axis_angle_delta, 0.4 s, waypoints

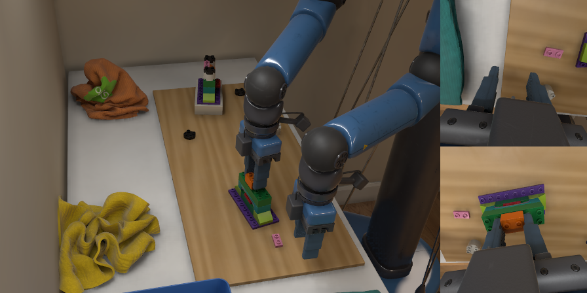R 411 183 96, 0 -1 -100, 19 -98 1, 31. L 360 361 77, 0 0 -100, -4 -100 0, 44. Base. Camera 693 990 825, -19 -77 -61, -98 22 4

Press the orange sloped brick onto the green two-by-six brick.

right position: 0.0 -0.1 -0.6; rotation: 0.38 0.92 -0.09 0.4; gripper: 0.0
left position: 0.2 0.1 -0.1; rotation: -0.59 0.80 -0.01 0.2
base: 0.0 0.0 0.0
